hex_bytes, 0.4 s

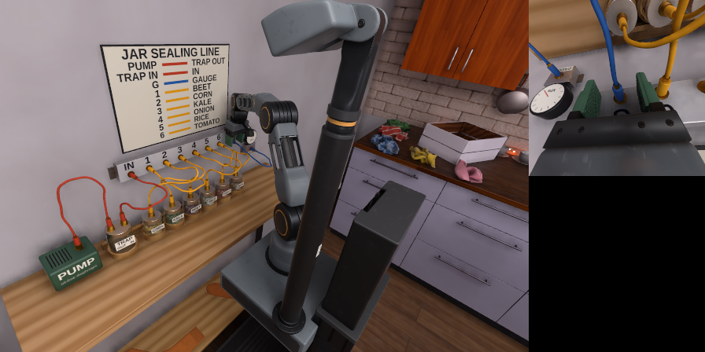R -86 510 1102, -11 99 9, -65 0 -76, 57. Base. Camera 757, 5 53 85, 99 -10 0

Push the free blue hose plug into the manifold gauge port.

8057F97DA800800800424800800800
